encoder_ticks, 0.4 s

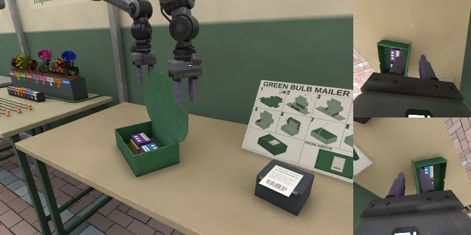R joints 89 16 -122 62 -60 14 39, 596 -181 262, 1 0 -100, -98 -19 -1, 40. L joints 84 24 -109 79 -68 -2 67, 530 159 263, 1 0 -100, 98 19 1, 40. Torso joints 656. Base. Camera 374 -795 458, 28 89 -37, 95 -31 -3
3062,2234,655,2756,1370,2203,2495,40,3008,2325,805,2952,1277,2028,2808,40,656,0,0,2048

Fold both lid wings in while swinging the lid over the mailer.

2998,2195,638,2666,1406,2209,2464,0,2954,2300,788,2886,1322,2015,2773,0,656,0,0,2048
